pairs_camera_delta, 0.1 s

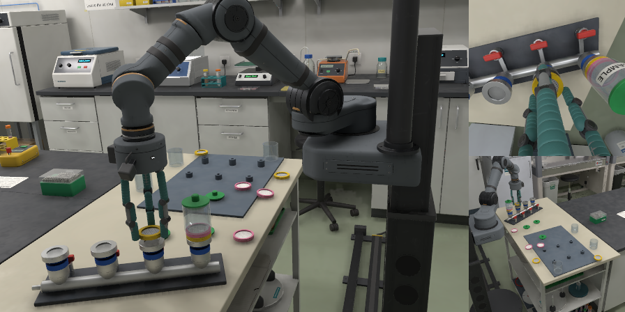R -177 153 955, 5 95 30, 80 -22 56, 52. Base. Camera 564, -6 -95 -31

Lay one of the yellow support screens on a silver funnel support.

position x=+0 y=+8 z=+3 grip=-7 | base forward=+0 left=+0 turn_left=+0.0
